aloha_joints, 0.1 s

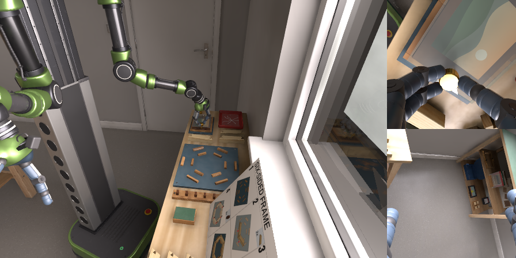R joints 52 -17 135 22 -109 23, 346 -473 347, 53 -50 -68, 8 -77 63, 126, tips 0 -75 146, 12 74 147, -12 74 147. L joints 34 -6 81 -15 -37 -156, 394 454 58, 1 0 -100, 66 75 0, 16, tips 0 16 145, 12 -16 146, -12 -17 146. Torso joints 822. Base. Camera 806 -595 722, -34 77 -53, 91 41 0
[0.597, -0.101, 1.410, -0.263, -0.639, -2.730, 0.13, 0.000, 0.016, 0.145, 0.012, -0.016, 0.146, -0.012, -0.017, 0.146, 0.907, -0.292, 2.360, 0.377, -1.903, 0.394, 1.00, 0.000, -0.075, 0.146, 0.012, 0.074, 0.147, -0.012, 0.074, 0.147, 0.822, 0.000, 0.000, 0.000]

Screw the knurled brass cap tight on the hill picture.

[0.591, -0.100, 1.410, -0.299, -0.651, -2.673, 0.15, 0.000, 0.018, 0.145, 0.012, -0.018, 0.146, -0.012, -0.020, 0.146, 0.906, -0.292, 2.360, 0.377, -1.903, 0.395, 1.00, 0.000, -0.075, 0.146, 0.012, 0.074, 0.147, -0.012, 0.074, 0.147, 0.822, 0.000, 0.000, 0.000]
